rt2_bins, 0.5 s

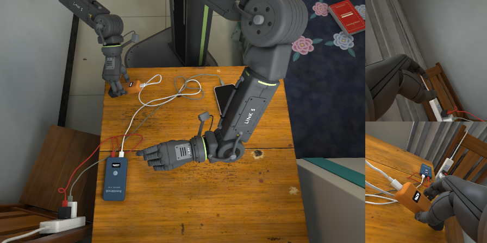R 310 256 722, -8 36 -93, 71 68 20, 29, tips 13 18 105, 20 59 105, 4 60 106, -8 37 47, -18 35 43. L 361 534 892, 69 -46 -56, -63 0 -78, 18, tips 13 -19 105, 12 -61 106, 6 -36 62, -8 -34 55, -18 -33 50. Base. Camera 364 714 1551, -17 -29 -94, -85 53 0

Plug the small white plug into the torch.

0 117 127 116 79 99 171 211 128 127 128 128 130 129 128 129 128 128 128 128 128 128 128 128 128 128 128 128 128 200 128 128 128 128 128 128 128 128 128 128 128 128 128 128 128 128 128 128
